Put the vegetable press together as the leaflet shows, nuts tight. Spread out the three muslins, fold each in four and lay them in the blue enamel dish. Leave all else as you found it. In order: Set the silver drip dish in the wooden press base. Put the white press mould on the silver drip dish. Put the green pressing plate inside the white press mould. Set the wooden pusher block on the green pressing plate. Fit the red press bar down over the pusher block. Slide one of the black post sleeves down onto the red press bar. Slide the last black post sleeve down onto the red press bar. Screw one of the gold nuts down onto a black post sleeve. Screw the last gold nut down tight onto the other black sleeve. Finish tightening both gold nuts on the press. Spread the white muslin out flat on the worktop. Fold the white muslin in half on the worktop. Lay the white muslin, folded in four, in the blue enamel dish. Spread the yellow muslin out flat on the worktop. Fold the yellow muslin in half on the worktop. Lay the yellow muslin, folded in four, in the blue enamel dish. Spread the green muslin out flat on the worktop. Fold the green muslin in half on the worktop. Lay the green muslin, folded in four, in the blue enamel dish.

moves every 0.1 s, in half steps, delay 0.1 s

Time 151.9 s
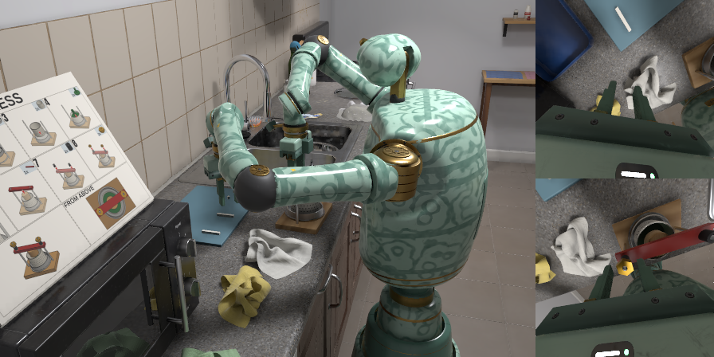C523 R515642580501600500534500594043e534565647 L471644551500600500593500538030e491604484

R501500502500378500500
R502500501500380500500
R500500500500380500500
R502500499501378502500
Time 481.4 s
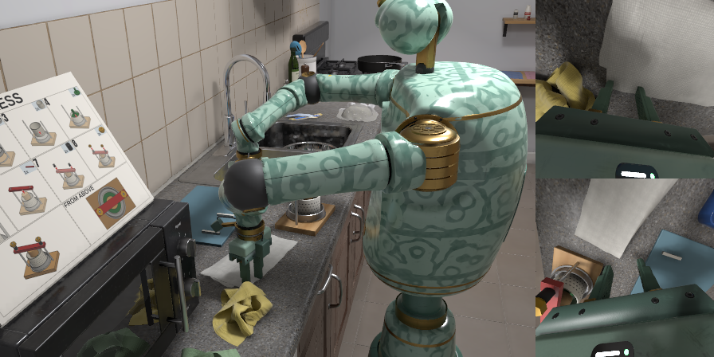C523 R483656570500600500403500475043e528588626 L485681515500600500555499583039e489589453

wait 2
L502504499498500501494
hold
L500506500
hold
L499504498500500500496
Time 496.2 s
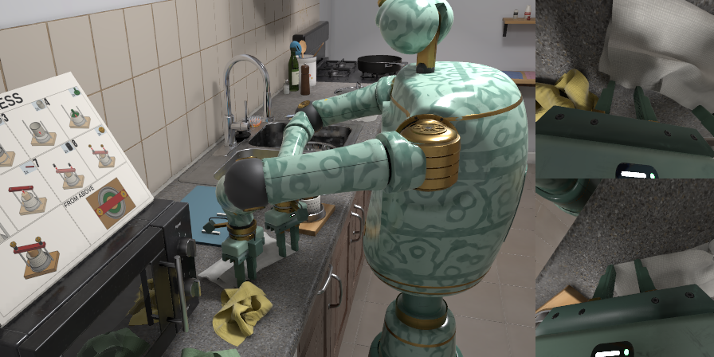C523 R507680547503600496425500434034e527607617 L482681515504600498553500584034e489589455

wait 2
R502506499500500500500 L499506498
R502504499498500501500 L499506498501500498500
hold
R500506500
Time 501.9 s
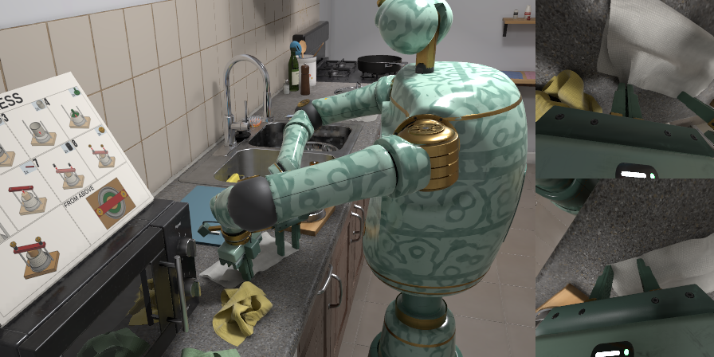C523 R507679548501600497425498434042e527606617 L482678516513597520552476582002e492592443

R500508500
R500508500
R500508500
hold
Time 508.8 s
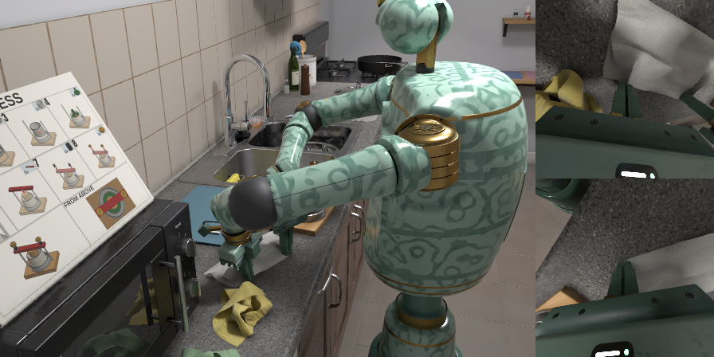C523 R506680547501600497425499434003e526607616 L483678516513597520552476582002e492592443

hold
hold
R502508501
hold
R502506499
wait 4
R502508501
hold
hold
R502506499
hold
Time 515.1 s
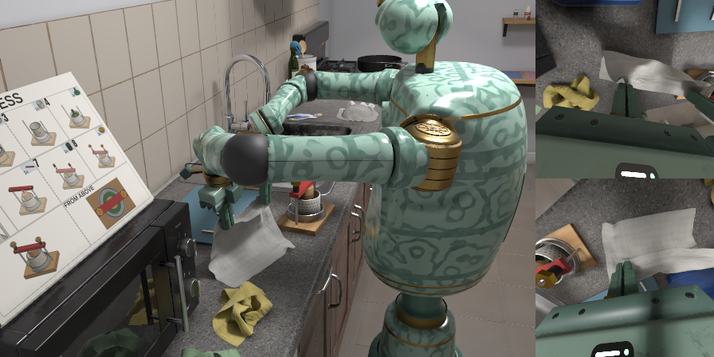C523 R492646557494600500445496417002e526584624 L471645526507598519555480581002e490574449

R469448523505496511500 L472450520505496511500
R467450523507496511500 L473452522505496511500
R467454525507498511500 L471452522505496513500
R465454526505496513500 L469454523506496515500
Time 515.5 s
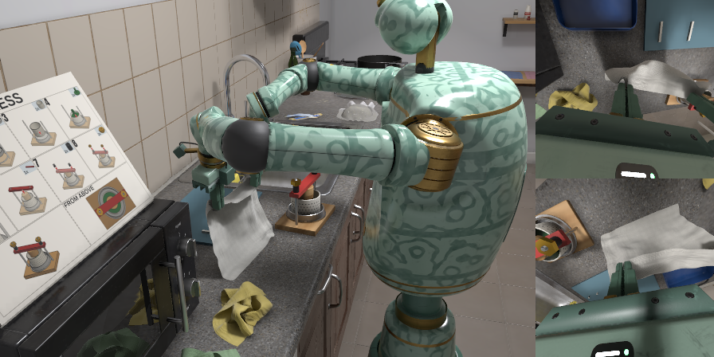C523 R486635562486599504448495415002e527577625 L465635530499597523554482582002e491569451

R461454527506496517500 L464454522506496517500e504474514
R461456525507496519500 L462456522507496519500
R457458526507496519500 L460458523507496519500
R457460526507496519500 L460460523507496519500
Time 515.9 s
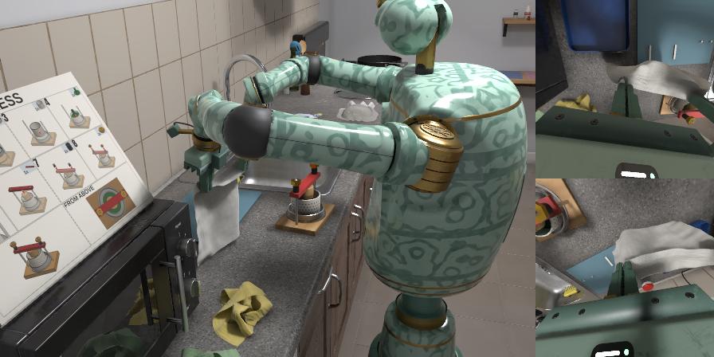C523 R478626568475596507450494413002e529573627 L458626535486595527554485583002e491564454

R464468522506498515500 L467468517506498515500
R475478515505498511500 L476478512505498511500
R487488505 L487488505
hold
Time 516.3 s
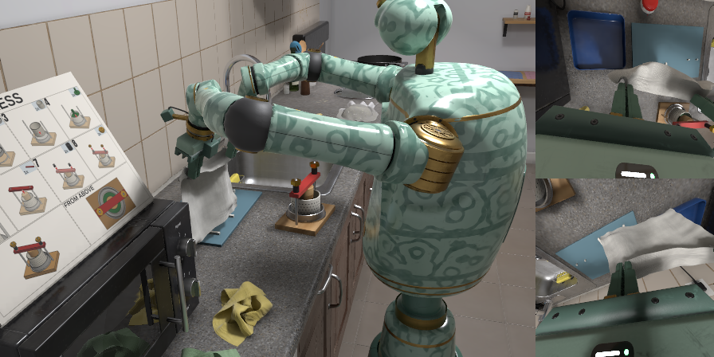C523 R469619573464593511453492412002e530572627 L450619539475592530553487584002e491562456

hold
R500500500
hold
hold
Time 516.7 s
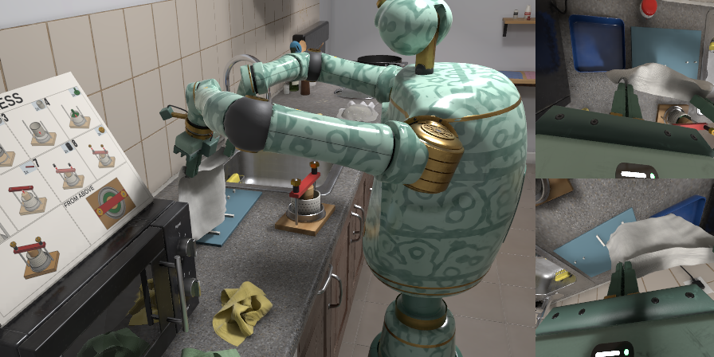C523 R469618573463592511453492412002e529572627 L450618539475592530553487584002e491562456

hold
L502500499
hold
hold
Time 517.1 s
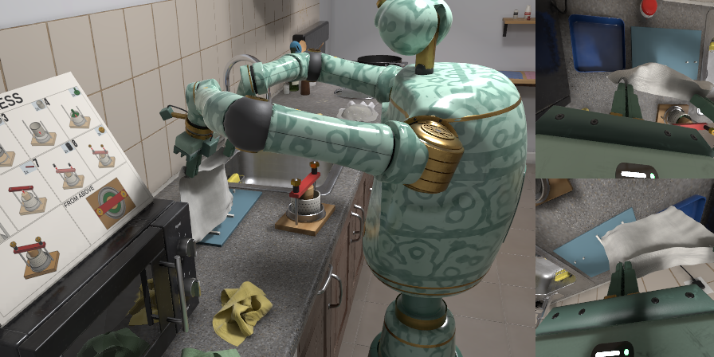C523 R469619573463592511453492412002e529572627 L450619539475592530553487584002e491562456

hold
hold
hold
hold
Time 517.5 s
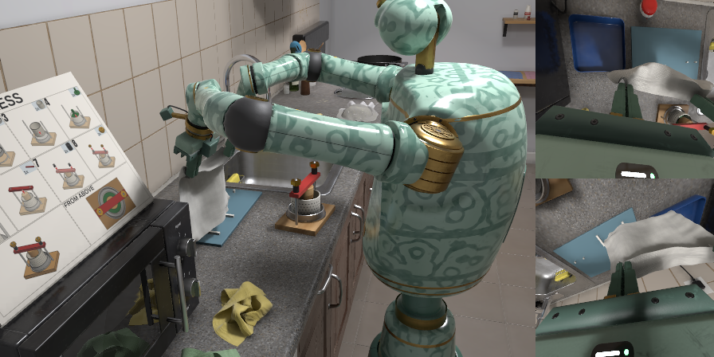C523 R469619573463592511453492412002e529572627 L450619539475592530553487584002e491562456

hold
hold
hold
hold
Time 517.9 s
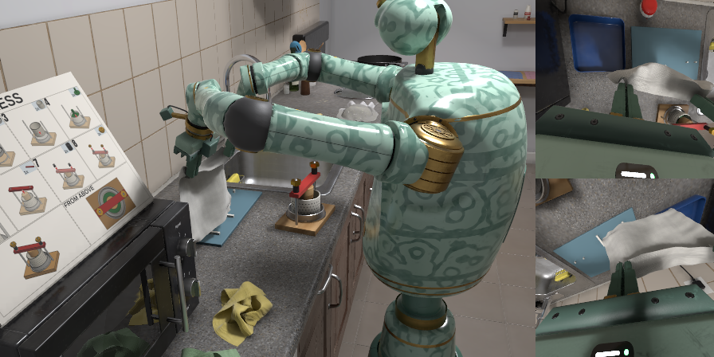C523 R469619573463592511453492412002e529572627 L450619539475592530553487584002e491562456

hold
hold
hold
hold
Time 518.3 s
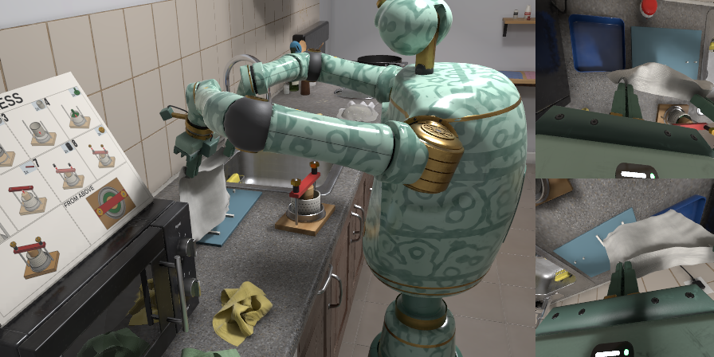C523 R469619573463592511453492412002e529572627 L450619539475592530553487584002e491562456

hold
hold
hold
hold
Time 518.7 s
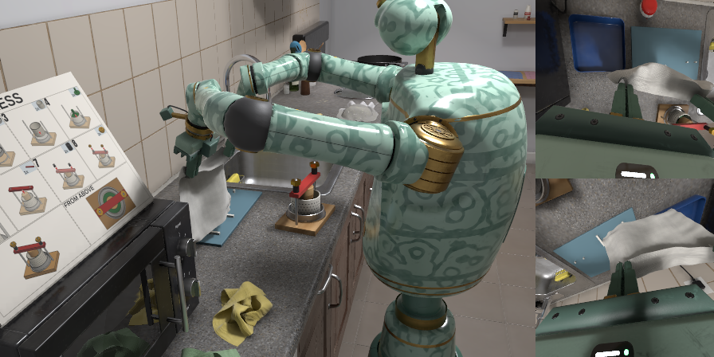C523 R469619573463592511453492412002e529572627 L450619539475592530553487584002e491562456

hold
R504500499 L504500499
R511504495 L509502496
R518508489 L518508491
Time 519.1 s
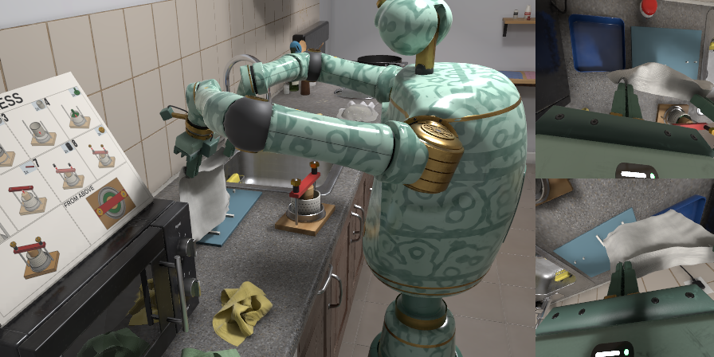C523 R469619573463592511453492412002e529572627 L450619539475592530553487583002e491562456

R528514482 L529514484
R536518478 L538520480
R540522477 L540522477
R538526480 L538524478
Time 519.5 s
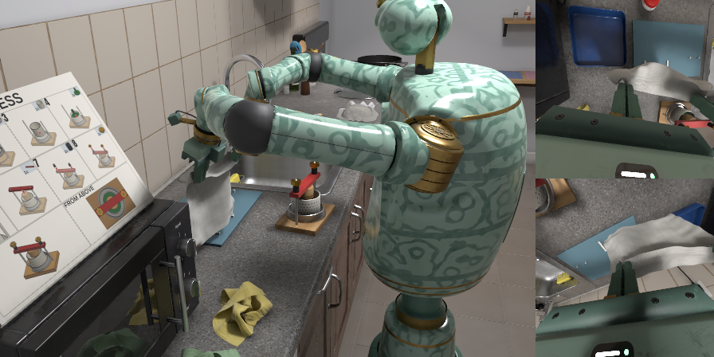C523 R474622569463592511453492412002e530572628 L456622536475592530553487584002e492562451

R538528480 L536528480
R536528480 L536530480500500500500
R536530480 L536530480
R534532481 L536530478
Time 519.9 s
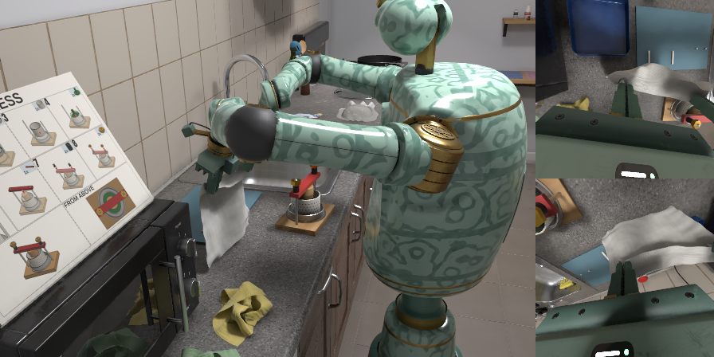C523 R482628565463592511453492412002e529573627 L463628532474592530553487584002e493563446

R534532481 L534532481
R534532481499500498500 L532534481498500499500
R534534481499500496500 L533534483497500497500
R532536481498500494500 L532536481497500497500
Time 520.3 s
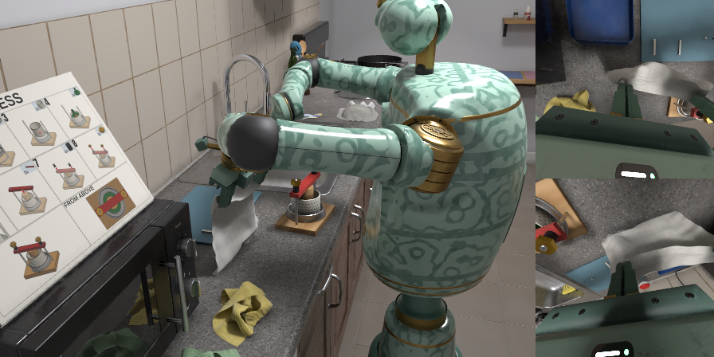C523 R490635561464592511453492412002e527576625 L471635528475592530553487584002e493566442

R532536481 L532536481497500497500
R532534481499500496500 L532536481497500497500
R532536481499500496500 L532536481497500497500
R530536482499500496500 L531536484497500497500e501510496
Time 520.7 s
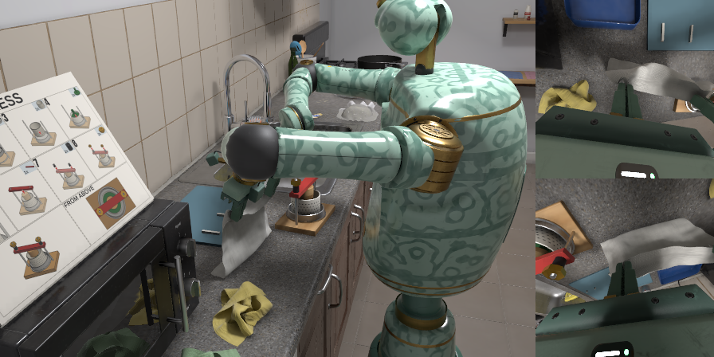C523 R496642557466594510453493412002e525579623 L477642524477593528553488584002e493569440

R531536484499500496500e493528489 L531536484497500497500
R533536483499500496500 L531536484497500497500
R532538481497500495500 L532538481495500495500
R532536481496500493500 L532538481494500493500
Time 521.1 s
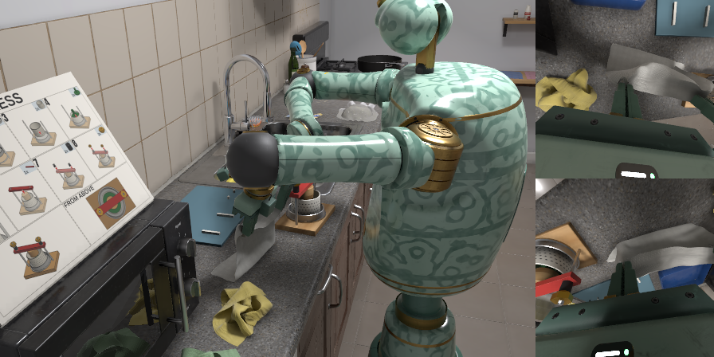C523 R503650553469595510453494412002e524585620 L484650520479594526553488584002e493572439

R534538481496500491500 L534536481494500491500
R532536481495500489500 L534536481494498491500
R532536481495500489500 L532538481492498492500
R532536481495500489500 L533538483492500492500
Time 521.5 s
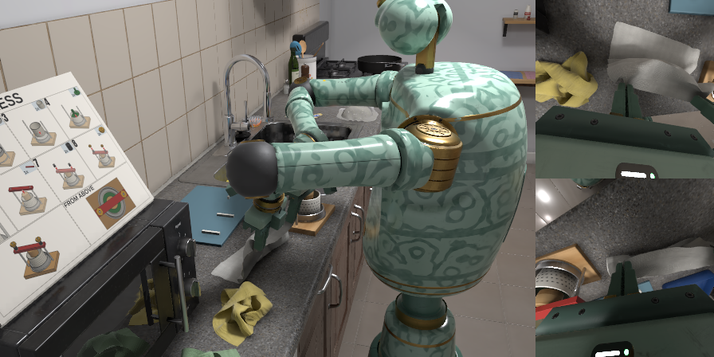C523 R511659549476597506452494412002e523592617 L492659516485597521551489585002e492577439

R533538483496500491500 L533538483492500492500
R533538483496500491500 L532538481494500491500
R533538483495500489500 L530538482493500489500
R532540481493500487500 L530540482491500490500
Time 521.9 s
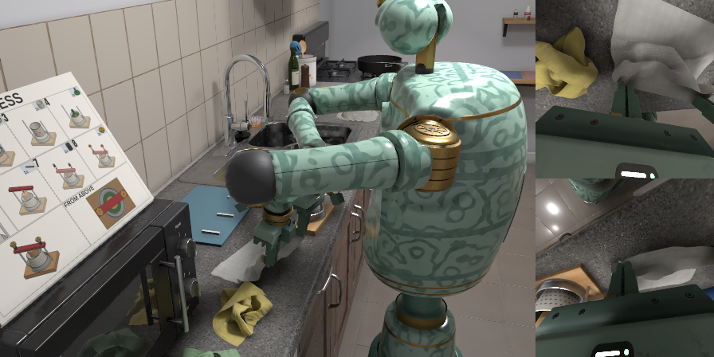C523 R517668545484599503452495413002e523599614 L499668512491598516551491586002e492582440

R529540484493500487500 L529540484491500488500
R528540487493500487500 L529540486491500488500
R524532488493500489500 L524532488491500490500
R516522490494500493500 L516522490494500493500
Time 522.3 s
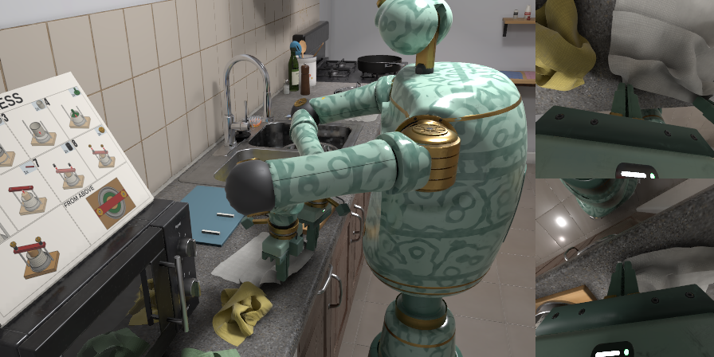C523 R523675542492600499451495413002e525605614 L504675509499600510550492586002e491585442

R509512496497500495500 L509512496
R504504499499500498500 L504504499
hold
hold
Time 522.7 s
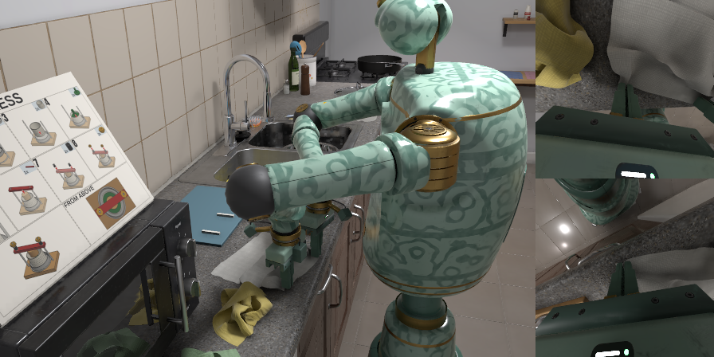C523 R525679541496600496451495413002e526608614 L506679508502600507550493586002e491587443

R500500500 L500500500498498501500
R500502500499500498500 L500504500496498501500
R502504499501500498500 L500506500494500502500
R502506499501500498500 L500508500494500500500
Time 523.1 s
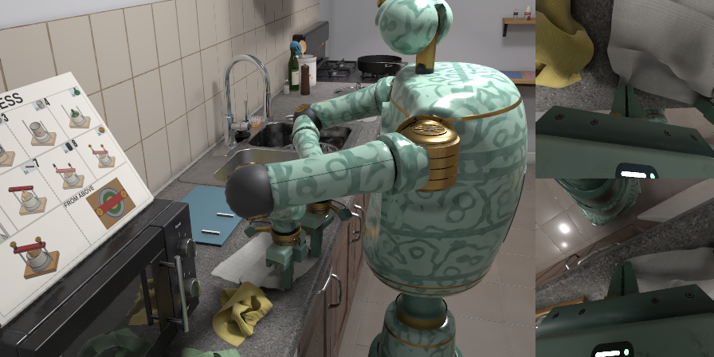C523 R525679541496600496451495413002e526609614 L506679508501600506549494587002e491587444

R500506500501500498500 L502506499
R500504500501500498507 L501506498496500501510
R503502503 L499502496498500501507
R504500507500500500508 L497500497
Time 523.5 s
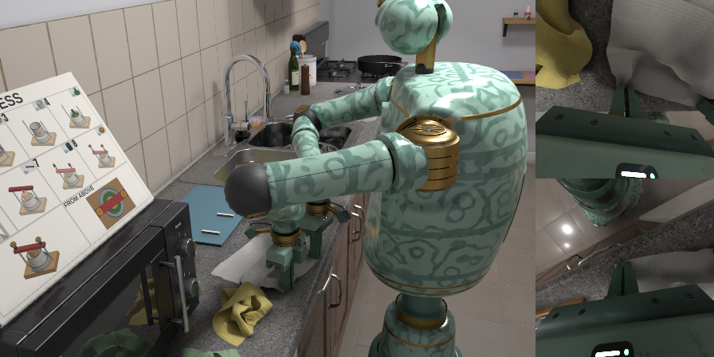C523 R525680541498600497451497413008e526609613 L506681508501600502549497587012e490588446

R506498507 L497500495500498500506
R506500507500500500507e508506508 L498500494500500500512
R504500507 L498500494500500500500
R504500507500500500507 L498500494500500500506
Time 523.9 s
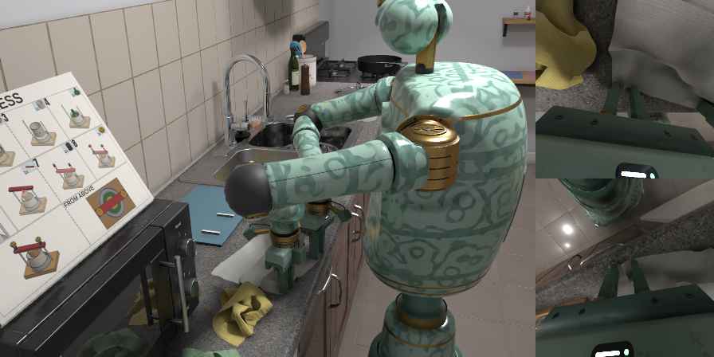C523 R526680542498600497451497413023e527609615 L505681507501600502549497587020e491588445

R504500507 L496500493
R506500507500500500507 L496500493500500500507
R506500507 L497500495
R504500507500500500507 L498500494500500500506
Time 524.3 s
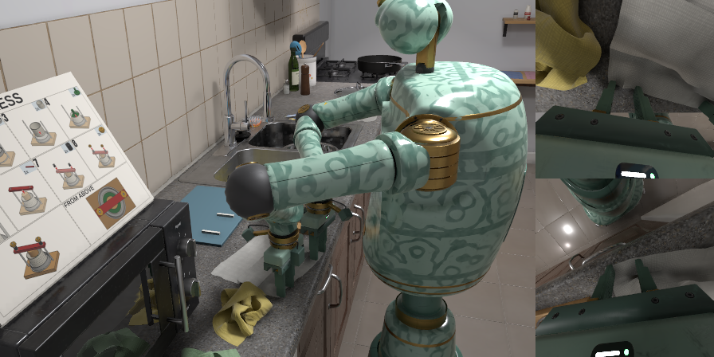C523 R527680544498600497451497413037e528609617 L505681505501600502549497587032e491587444

R504500507 L497500495
R504500507 L497500495
hold
hold
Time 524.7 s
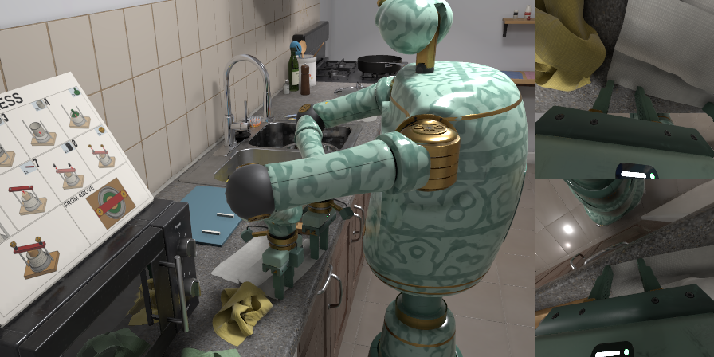C523 R527680545498600497451497413044e528609618 L504681504501600502549497587038e491587443

hold
R499484498501500498500 L502492499
R497464497 L502484499498500501500
R487446497503500497500 L500474500497500503500
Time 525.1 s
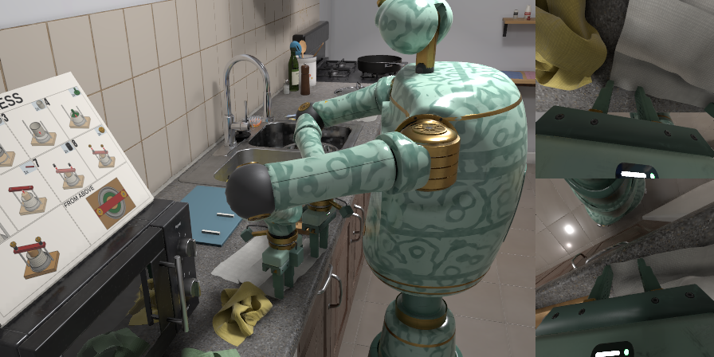C523 R527677545499600498451498413044e527607618 L504679504501600502549498587038e491586443

R473438499 L500468500
R454444506 L504466501498500501500
R440456514 L507466502498500501505
R431470520 L513470509
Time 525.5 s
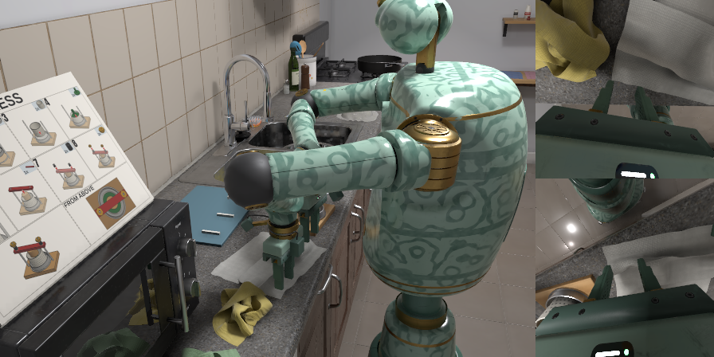C523 R520666546500600499451500413044e524599617 L504673504500600500549500587039e491582443

R427480521 L518474512
R424488518500502500500 L521482517
R424496516 L522490521500502500500
R422500516501504502500 L524494527
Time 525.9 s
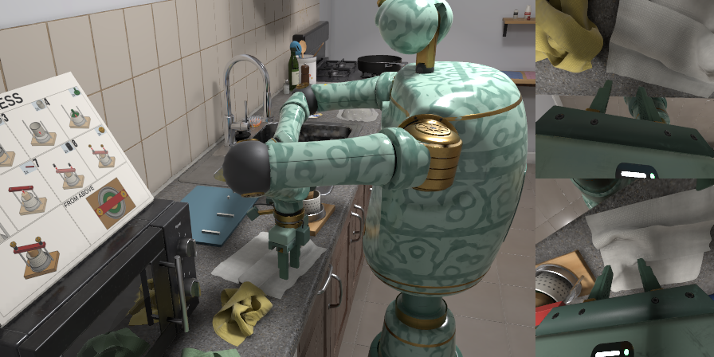C523 R502662550501600499450500413044e524594619 L509668508500600500550500587043e490578448

R424504518 L522494529500502500500
R424506518 L520496530
R425508515501502502500 L518498528
R439510512 L514500523
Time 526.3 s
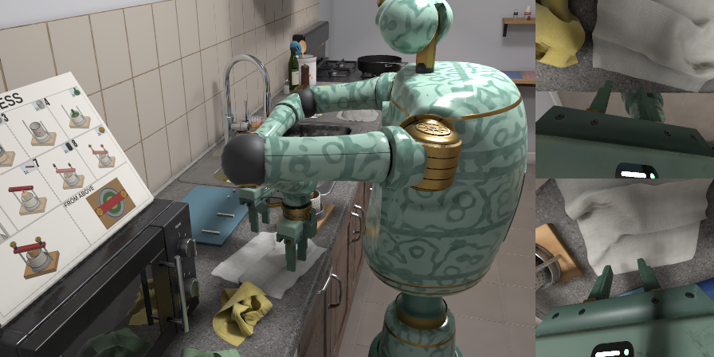C523 R487663553501600500449500414044e523595616 L512668513500600499550501586043e489577454

R456510507500502500500 L510500516
R478506504 L506498509
R494500502501502502500 L503498503500502500500
hold
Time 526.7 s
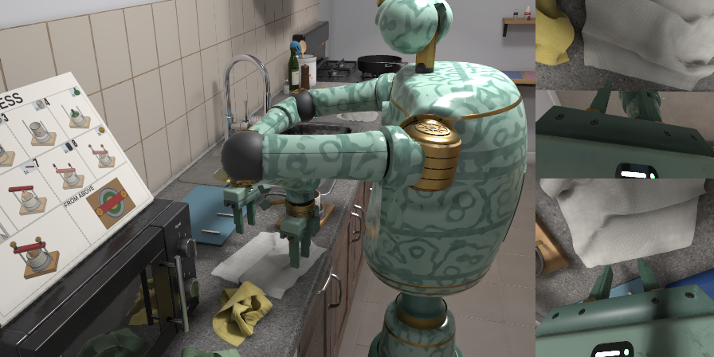C523 R479665555501600500448500415044e522597613 L514667516500600499551501586043e489578458

hold
R497506497 L502502508
R494514493 L502506516502500499500
R493522489 L502512524
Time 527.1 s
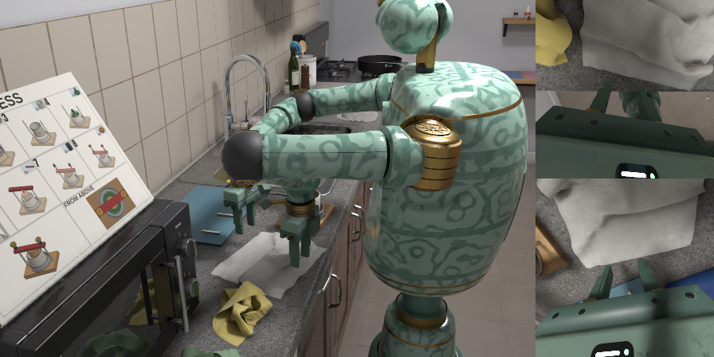C523 R479666554500600500447500415044e522597613 L514668517500600499551501586043e489578459

R491528488 L504518530
R491532488 L504524530502500499500
R493532489499498502500 L505528528
R496534493 L507532521
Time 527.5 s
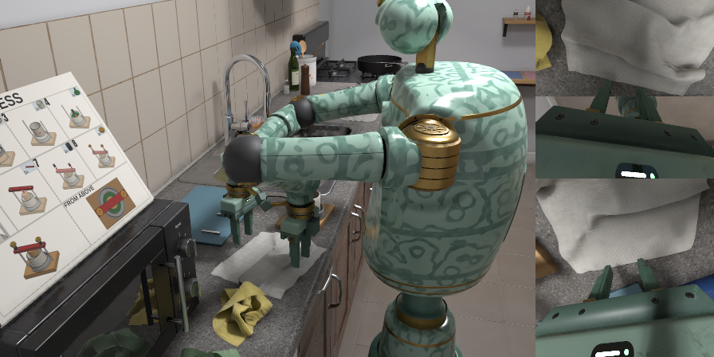C523 R477672552500600500447500415044e521601609 L515672523500600501551499586043e489581465

R498532494 L508532514
R499528496 L504526509
R499520498 L503520503502500499500
L502512501
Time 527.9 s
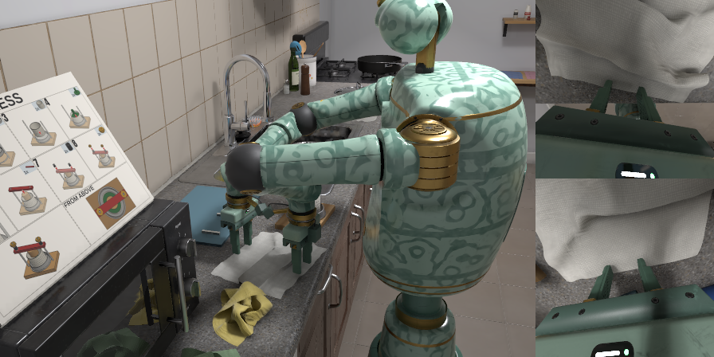C523 R476679551500600499448499415044e521606606 L516679526501600501551499586043e489588469

R502502499 L502504499
hold
R500500500
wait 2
R502502499 L502502499
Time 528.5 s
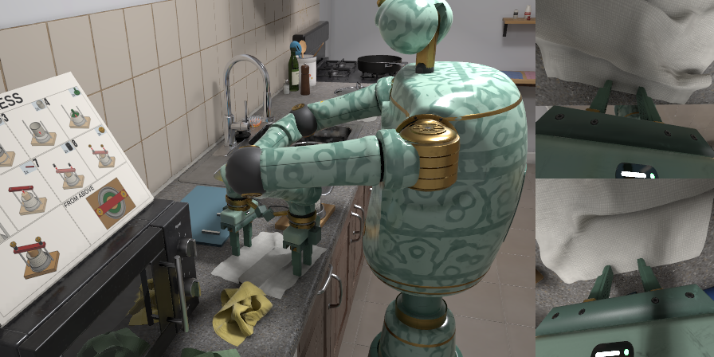C523 R476679551499600499448499415044e522606606 L516680526501600501551498586043e489589469

R502504499 L502504499
R500506500 L500506500
R500508500 L500504500
R500508500 L500504500
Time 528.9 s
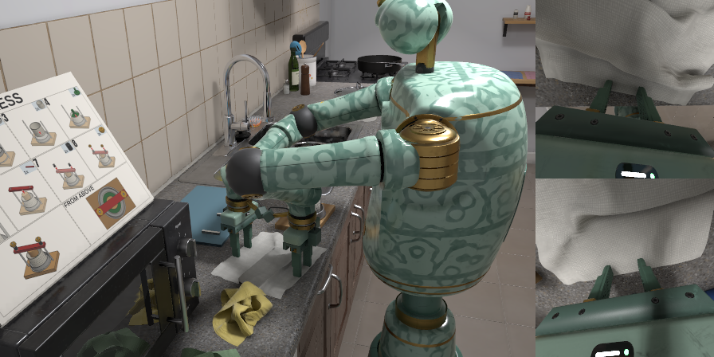C523 R476680551499600499448499415044e522607606 L516681526501600501551498586043e489589469

L500506500
hold
L500506500
hold
hold
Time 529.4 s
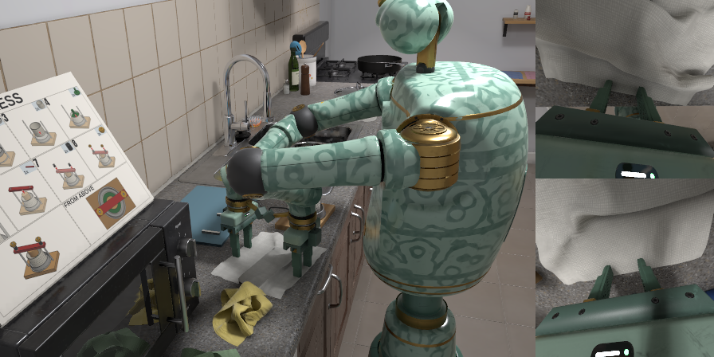C523 R476680551499600500448499415044e522607605 L516681526500600501551499586043e489589469

L500506500500500500500
R500506500500500500500
L500506500498500501500
L500504500
hold
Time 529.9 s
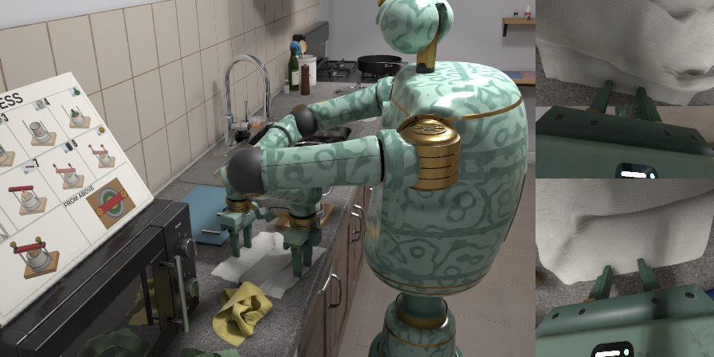C523 R476680551500600500448500415044e521607605 L516681526500600500551500586043e489589470

hold
L500506500500500500500
L500506500502500499500
hold
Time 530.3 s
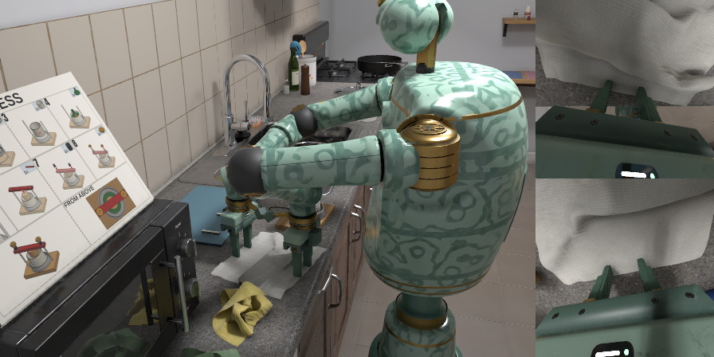C523 R476680551499600500448500415044e521607605 L516681526500600500551500586043e489589470

L500504500
hold
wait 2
R502508499 L500506500500500500500
L500506500498500501500
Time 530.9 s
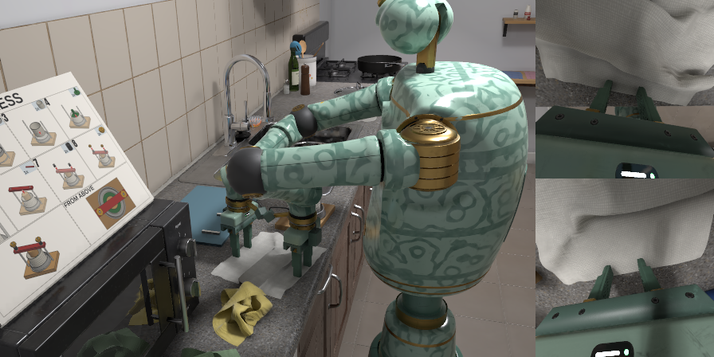C523 R476680551499600500448500415044e521607605 L516681526500600501551499586043e489589469

R500506500
hold
hold
R502506499500500500493 L500506500500500500494
hold
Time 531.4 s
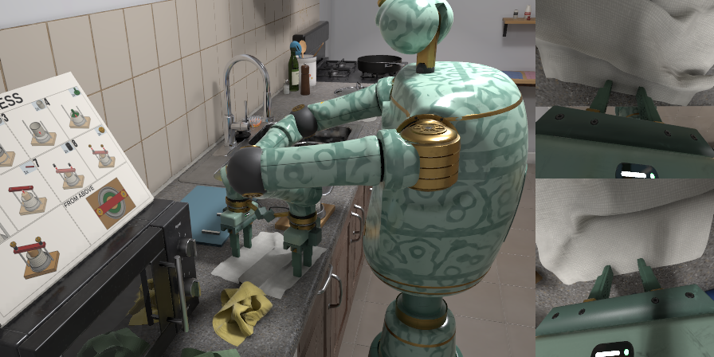C523 R476680551499600500448500415044e521607605 L516681526500600500551500586043e489589470

R500508500
hold
R501506502500500500497 L499504498500500500497
hold
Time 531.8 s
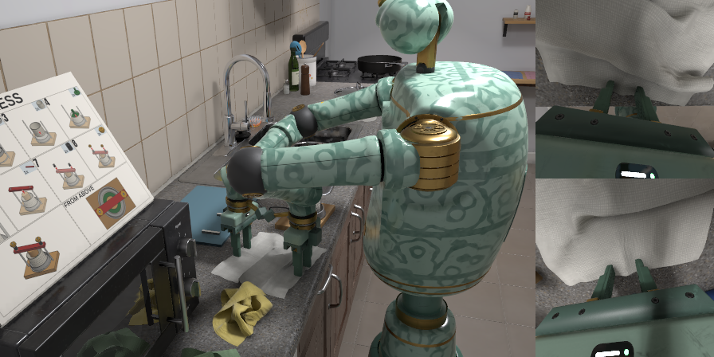C523 R476680551499600500448500415035e521607605 L516681526500600500551500586035e489589470

L499506498
hold
R500508500500502500494 L500506500498500501494
hold
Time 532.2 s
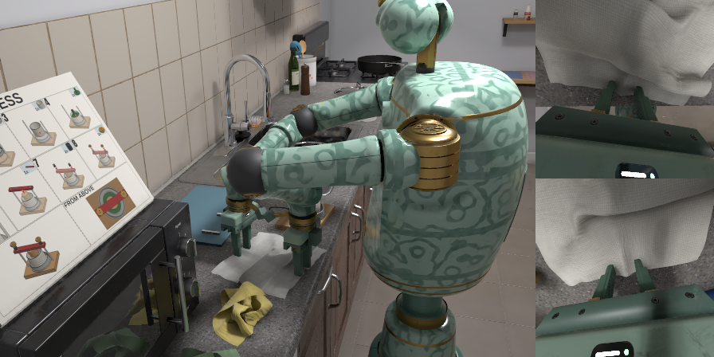C523 R476680551499600500448500415029e521607605 L516681526500600500552500586029e489589470

hold
R500506500 L499506498500500500503
R500506500499500498497 L499506498500500500497
hold
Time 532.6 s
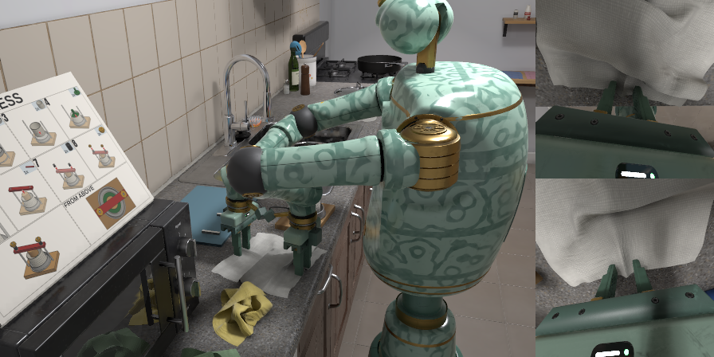C523 R476680551499600500447500415026e521607605 L516681526500600500552500586031e489589470

hold
hold
R502508501500500500494 L499506498500500500494
hold
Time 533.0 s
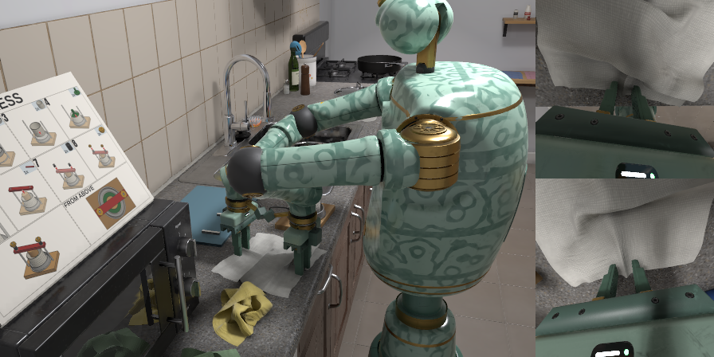C523 R476680551500600500447500415020e521607605 L516681526500600500552500586020e489589470

hold
R501506502
R501506502500500500497 L500506500498500501497
hold
hold
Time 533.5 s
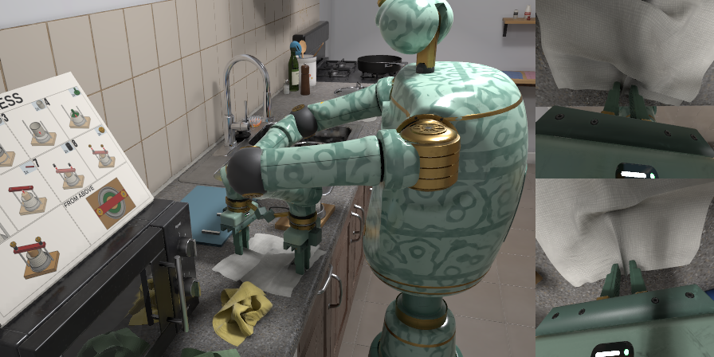C523 R476680551499600500447500415017e521607605 L516681526500600500552500586017e489589470

R500508500
R500508500500500500494 L499504498500500500495
hold
L499506498
